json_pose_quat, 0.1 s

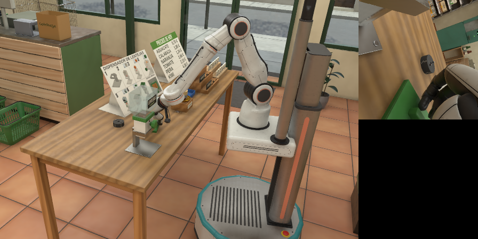R 597 67 14, 3 -51 -86, 100 4 1, 16, tips 24 40 154, 25 94 156, 9 62 105, -14 57 94, -30 56 85. Base. Camera 229 1534 851, 13 -87 -47, -99 -17 4
{"arm": {"position": [0.597, 0.067, 0.014], "rotation": [0.195, 0.670, 0.694, -0.179], "gripper": 0.016, "thumb": [0.024, 0.040, 0.154], "index": [0.025, 0.094, 0.156], "middle": [0.009, 0.062, 0.105], "ring": [-0.014, 0.057, 0.094], "little": [-0.030, 0.056, 0.085]}, "base": [0.000, 0.000, 0.000]}

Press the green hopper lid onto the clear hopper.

{"arm": {"position": [0.597, 0.066, 0.014], "rotation": [0.195, 0.670, 0.693, -0.179], "gripper": 0.015, "thumb": [0.024, 0.042, 0.155], "index": [0.025, 0.092, 0.157], "ring": [-0.014, 0.057, 0.093], "little": [-0.029, 0.055, 0.085]}}
